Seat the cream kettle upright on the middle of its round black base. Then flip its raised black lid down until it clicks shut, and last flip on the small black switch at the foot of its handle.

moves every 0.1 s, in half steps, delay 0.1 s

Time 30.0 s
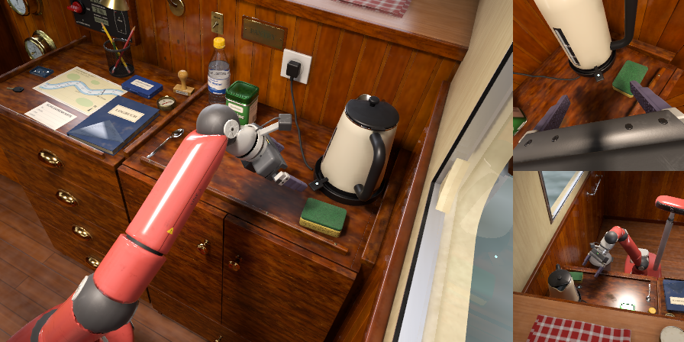C545 R527646397567568530536505407110e446655321

hold
hold
hold
hold
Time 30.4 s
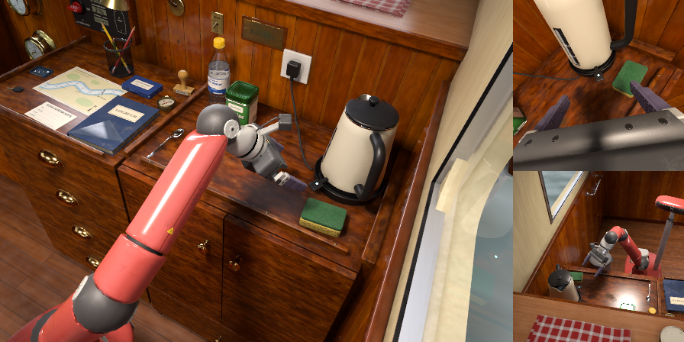C545 R528646397567568530536505407110e446655321

done
